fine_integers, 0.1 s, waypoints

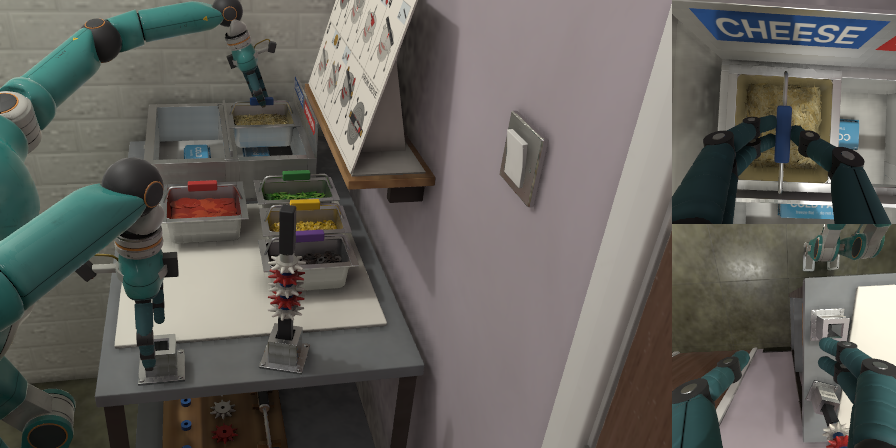R 364 -328 989, 0 0 -100, 0 100 0, 77, tips 0 -47 146, 12 46 147, -12 46 147. L 612 570 989, 34 0 -94, 0 -100 0, 10, tips 0 13 145, 12 -14 146, -12 -14 146. Base. Camera 438 -1108 1631, 19 84 -51, 98 -19 5
36361,-32782,98928,43,31382,65,7658,0,-4735,14584,1152,4638,14688,-1151,4627,14680,61235,56956,98943,30943,-23,5381,1036,0,1314,14538,1152,-1426,14614,-1151,-1438,14629,0,0,0

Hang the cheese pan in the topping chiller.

36343,-32801,98942,-92,31427,54,7653,0,-4887,14546,1152,4634,14683,-1152,4587,14692,61226,56975,98946,30997,-89,5411,3168,0,2562,14569,1151,-2401,14638,-1152,-2355,14658,-24,19,7
